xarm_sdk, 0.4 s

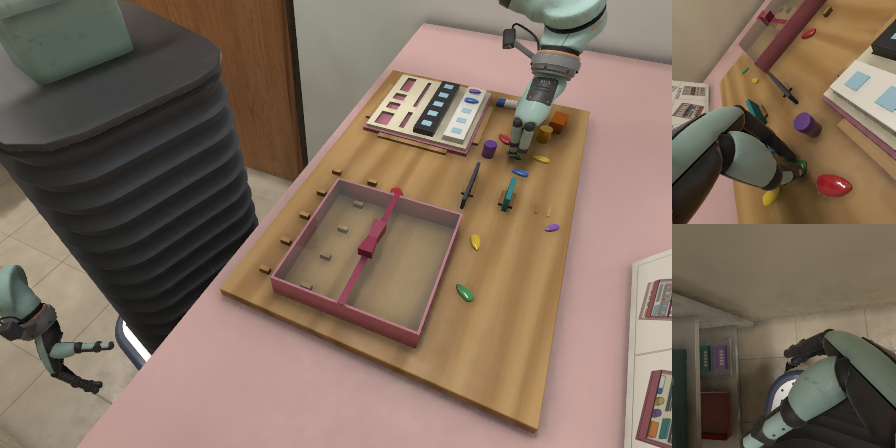R 135 -236 551, 67 57 -47, -5 -60 -80, 81, tips 13 -10 103, 18 89 104, 3 90 105. L 496 411 830, -2 5 -100, -28 96 5, 0, tips 13 -31 104, 14 -47 105, 5 -37 62. Base. Camera 661 -176 1255, -47 48 -74, 74 68 -2
right.set_servo_cartesian([135.4, -235.8, 551.5, -120.5, -21.9, -37.2])
right.set_gripper_position(850)
right.move_thumb(12.7, -10.5, 103.3)
right.move_index(17.8, 89.1, 104.2)
right.move_middle(3.4, 89.7, 105.3)
left.set_servo_cartesian([495.6, 411.2, 829.6, 177.2, -0.2, -163.8])
left.set_gripper_position(0)
left.move_thumb(12.6, -31.3, 104.4)
left.move_index(13.5, -47.0, 105.1)
left.move_middle(5.5, -36.5, 62.4)
base.move(0.0, 0.0, 0.0)

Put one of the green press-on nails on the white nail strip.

right.set_servo_cartesian([135.5, -235.7, 551.5, -120.5, -21.8, -37.2])
right.move_thumb(12.6, -10.3, 103.3)
right.move_index(17.8, 89.0, 104.3)
right.move_middle(3.4, 89.6, 105.3)
left.set_servo_cartesian([499.4, 431.3, 827.7, 177.2, 0.1, -158.8])
left.move_thumb(12.8, -31.2, 104.4)
left.move_index(14.3, -45.6, 104.5)
left.move_middle(5.4, -37.2, 62.4)
